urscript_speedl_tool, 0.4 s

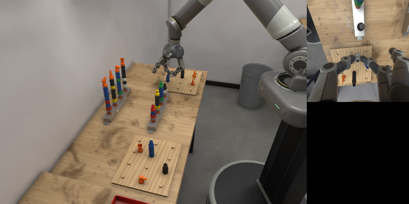R 90 703 1233, -5 100 3, -91 -6 41, 12, tips 0 -19 176, 30 97 175, 0 16 178, -30 99 175. Base. Camera 840, -1 60 80, 100 2 0

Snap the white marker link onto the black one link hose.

speedl(in_tool([0.184, 0.016, -0.034, 0.01, 0.03, -0.27]), a=5)
rq_move(255)
set_thumb([0.000, 0.000, 0.000])
set_index([0.000, -0.005, 0.002])
set_middle([0.000, 0.000, 0.000])
set_ring([0.000, -0.002, 0.001])
set_base([0.000, 0.000, 0.000])
